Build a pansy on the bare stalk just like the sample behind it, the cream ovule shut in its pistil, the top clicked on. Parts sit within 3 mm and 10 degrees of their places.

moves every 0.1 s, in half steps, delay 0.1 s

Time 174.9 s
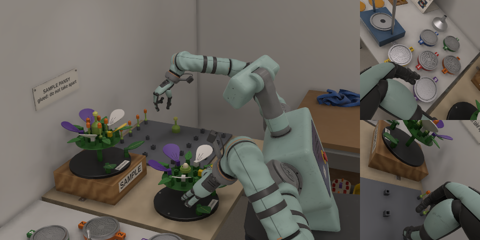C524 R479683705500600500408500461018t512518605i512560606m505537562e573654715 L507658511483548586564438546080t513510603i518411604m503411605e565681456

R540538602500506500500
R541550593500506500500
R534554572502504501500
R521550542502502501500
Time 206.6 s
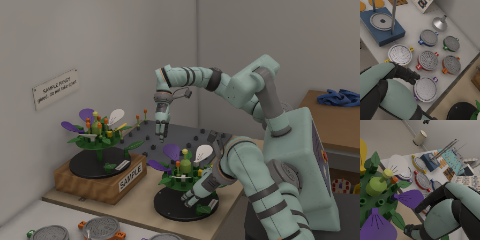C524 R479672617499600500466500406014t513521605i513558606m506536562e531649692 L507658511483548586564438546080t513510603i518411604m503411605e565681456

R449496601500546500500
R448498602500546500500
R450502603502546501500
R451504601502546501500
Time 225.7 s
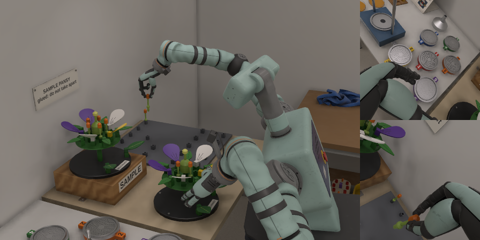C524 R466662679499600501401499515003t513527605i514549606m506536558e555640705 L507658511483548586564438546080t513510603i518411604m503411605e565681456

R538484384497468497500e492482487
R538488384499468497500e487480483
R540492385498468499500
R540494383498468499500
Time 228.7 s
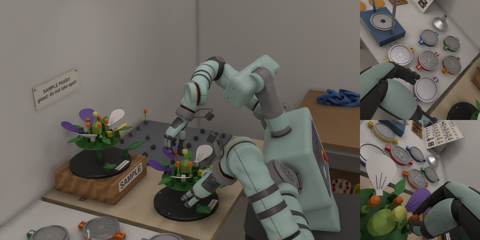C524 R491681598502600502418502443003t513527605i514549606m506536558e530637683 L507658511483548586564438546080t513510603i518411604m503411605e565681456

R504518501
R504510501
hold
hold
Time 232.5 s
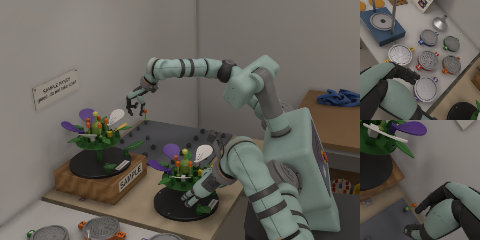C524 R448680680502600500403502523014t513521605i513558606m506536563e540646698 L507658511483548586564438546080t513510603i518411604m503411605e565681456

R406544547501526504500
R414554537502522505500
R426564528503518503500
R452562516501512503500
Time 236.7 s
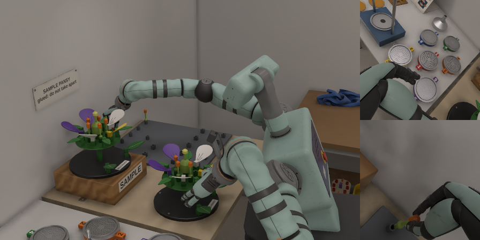C524 R426696689500600500409500541003t513527604i514549606m506536559e522657684 L507658511483548586564438546080t513510603i518411604m503411605e565681456

R532400469500482500500
R547406453500472500500
R558420440500466500500
R566432430498460499500e537466526
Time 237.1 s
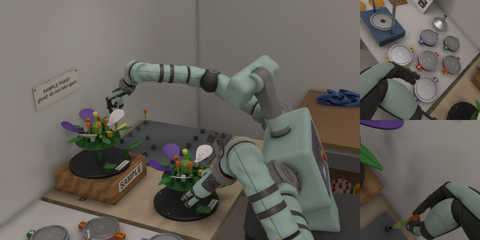C524 R435676679499600500403499522003t513527604i514549606m506536557e530648689 L507658511483548586564438546080t513510603i518411604m503411605e565681456

R570442425499456497500e536472524
R574452420499454497500e533478520
R575458416498454499500e527486518
R577466417498452499500
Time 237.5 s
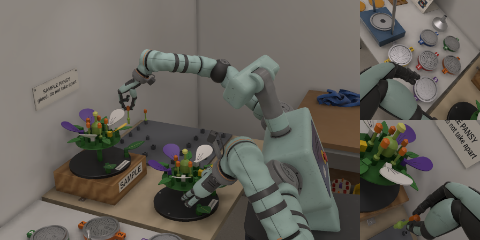C524 R451665661499600500401499488003t513527604i514549606m506536557e538642695 L507658511483548586564438546080t513510603i518411604m503411605e565681456

R577472415499450497500
R578480413499450497500
R580482414499450497500
R580486414499450497500
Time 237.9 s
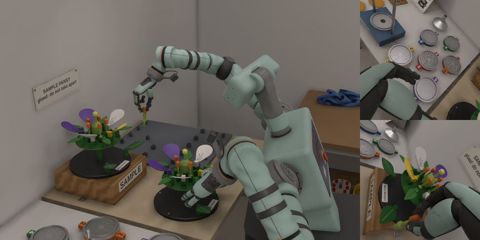C524 R468660642499600501412500453003t513527604i514549606m506536557e542641697 L507658511483548586564438546080t513510603i518411604m503411605e565681456

R578490413499450497500
R579496412499450497500
R581500412499450497500e489498490
R580506414498450499500
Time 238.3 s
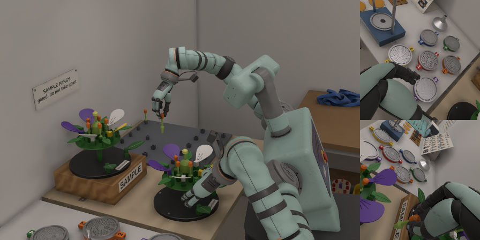C524 R485660623499600501436500424003t513527604i514549606m506536557e541640696 L507658511483548586564438546080t513510603i518411604m503411605e565681456

R579510412498450499500
R578518413499450497500
R577528417499452497500
R566548428497458497500t501504499
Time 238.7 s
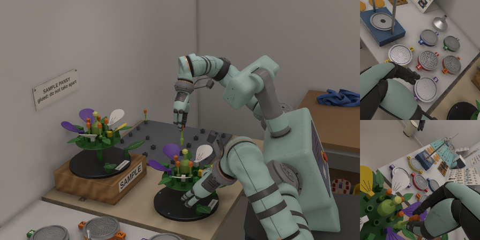C524 R501664604499600501468501405003t513527604i514549606m506536557e534641690 L507658511483548586564438546080t513510603i518411604m503411605e565681456

R552564444497468497500
R530562470498482499500
R512548491
R504526499
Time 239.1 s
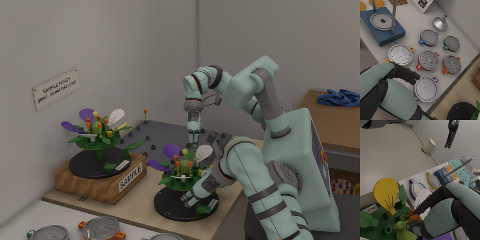C524 R508677596499600500483500402003t513527604i514549606m506536557e529648688 L506658511483548586564438546080t513510603i518411604m503411605e565681456

R504508501
hold
hold
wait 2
R501496503
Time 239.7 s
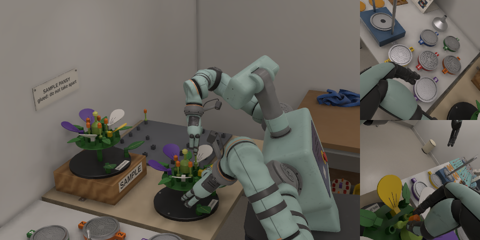C524 R508678596500600500483500402003t513527604i514549606m506536557e529649689 L507658511483548586564438546080t513510603i518411604m503411605e565681456

R501498503
R501498503
hold
hold
R502500501504500499500
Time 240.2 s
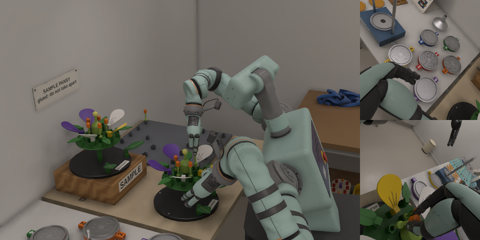C524 R508679597500600500483500402003t513527604i514549606m506536557e529649689 L507658511483548586564438546080t513510603i518411604m503411605e565681456

R503504499508500501500
R503508499
R502512501
R501514503
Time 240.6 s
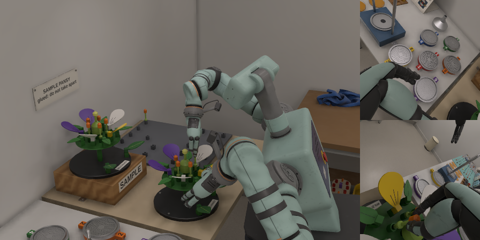C524 R508681596500600504483503402003t513527604i514549606m506536557e528649688 L507658511483548586564438546080t513510603i518411604m503411605e565681456

R504514501500500500500
R504514501
R502514501
hold
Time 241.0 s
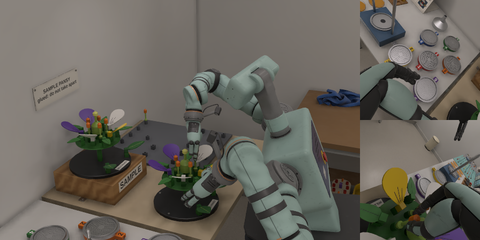C524 R508685596500600504483504402003t513527604i514549606m506536557e527651688 L507658511483548586564438546080t513510603i518411604m503411605e565681456

hold
hold
Rt501502499i500498499
Rt500501500i500499500
Rt500499500i500501500
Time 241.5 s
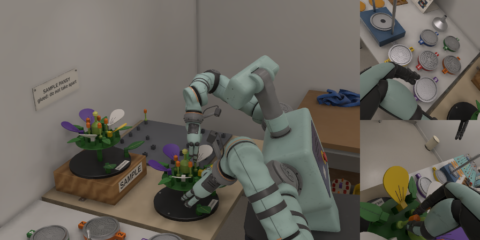C524 R508685596500600504483504402004t513527604i514550605m506536557e527651688 L507658511483548586564438546080t513510603i518411604m503411605e565681456

Rt500498500i500502500
Rt500497500i500502500
Rt500497500i500503500
Rt500495500i500507500m500500502
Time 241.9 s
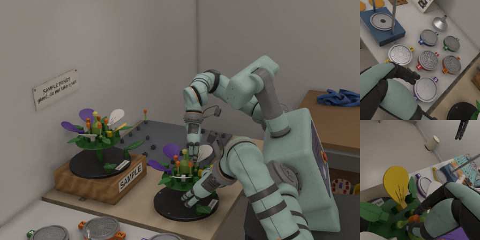C524 R508685596500600504483504402007t513524604i514552606m506536557e527651688 L507658511483548586564438546080t513510603i518411604m503411605e565681456

Rt500497500i499506500m500499503
hold
Rm500500502
hold
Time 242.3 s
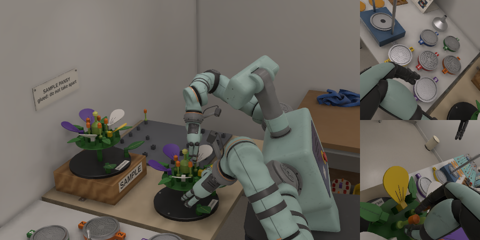C524 R508685596500600504483504402013t513521604i513558606m506536560e527651688 L507658511483548586564438546080t513510603i518411604m503411605e565681456

Rm500501501
R504486501m500501502
R504466501
R495454519500508500500
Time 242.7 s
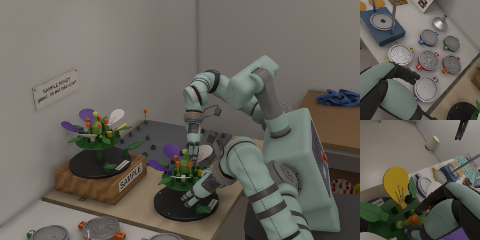C524 R508683596500600504483504402014t513521604i513558606m506537562e528649687 L507658511483548586564438546080t513510603i518411604m503411605e565681456

R483450553499524497500e540474536
R474458584498540495500
R469472604498550495500
R466486613498552495500
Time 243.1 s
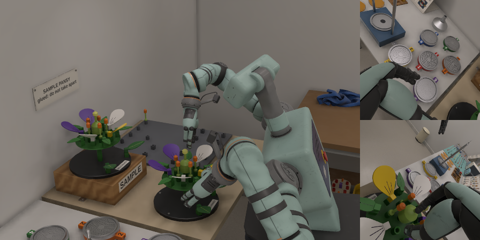C524 R503674610503600502461503408014t513521604i513558606m506537563e540645698 L507658511483547586564438546080t513510603i518411604m503411605e566681456

R463490614497554497500
R463492614497554497500
R464494612497554497500
R466496613497554497500
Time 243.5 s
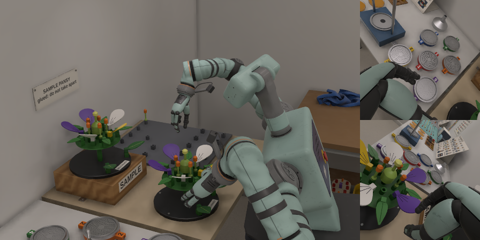C524 R495672635506600497428502431014t513521604i513558606m506537563e556646708 L507658511483548586564438546080t513510603i518411604m503411605e566681456

R465498615496554499500
R463500614496554499500
R463502614496554499500
R464502612498556499500
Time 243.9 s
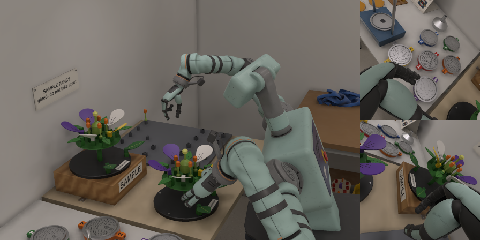C524 R486672660506599490406502466014t513521604i513558606m506537563e566648712 L507658511483548586564438546080t513510603i518411604m503411605e566681456

R464504612497556501500
R464506612497554501500
R466508613497554501500
R466510613497554503500
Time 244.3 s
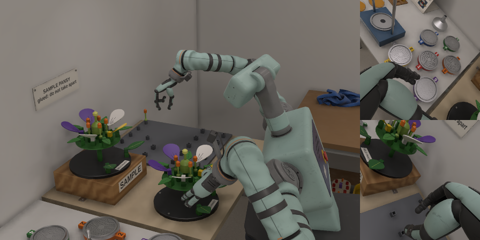C524 R478674685501599485400502507014t513521604i513558606m506537563e569649713 L507658511483548586564438546080t513510603i518411604m503411605e566681456

R464512612497554503500e488504498
R464514610497554503500e481502495
R464516610499556504500e472506494
R463518608498554506500e462508493
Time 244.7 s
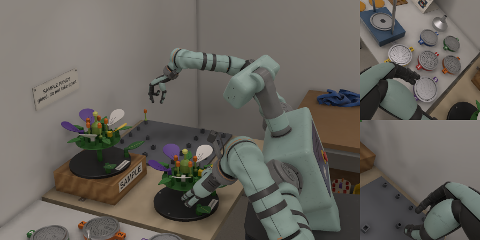C524 R469678713492598483414502552014t513521604i513558606m506537563e566650713 L507658511483548586564438546080t513510603i518411604m503411605e565681456

R463522608498554506500
R466528607500554506500
R466534605500552506500
R467544597501548504500
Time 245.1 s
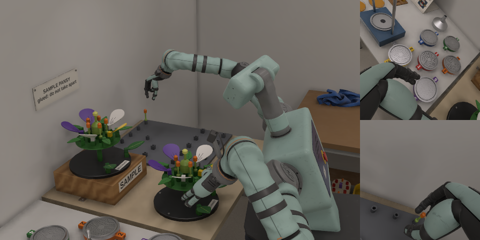C524 R462683735483597484438501578014t513521604i513558606m506537563e556653710 L507658511483548586564438546080t513510603i518411604m503411605e565681456

R468556588501546504500
R476558568502536505500
R486552538503520503500
R495536515504508501500
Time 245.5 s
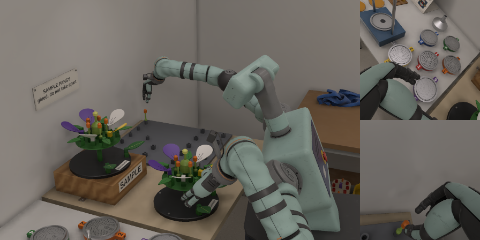C524 R456695752476597489463501593014t513521604i513558606m506537563e544660706 L506658511483548586564438546080t513510603i518411604m503411605e565681456

R501514503
hold
hold
R501498498
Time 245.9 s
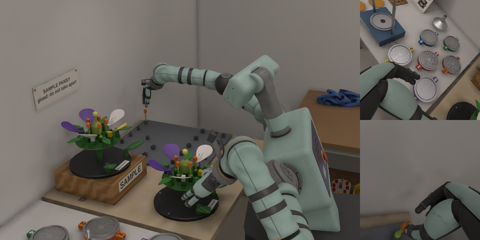C524 R455699753476597491465500594014t513521604i513558606m506537563e544661706 L507658511483548586564438546080t513510603i518411604m503411605e565681456

R501498498500502500500
hold
hold
R503514497
